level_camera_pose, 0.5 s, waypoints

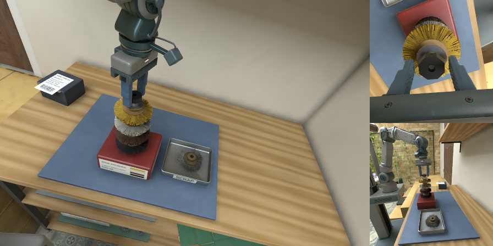R -59 317 385, -1 100 -1, -40 -1 -92, 49. Camera 605, 16 70 70, 98 -22 0
R485579346499600499460499408049

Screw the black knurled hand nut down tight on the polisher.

R485579346500600499460499408000
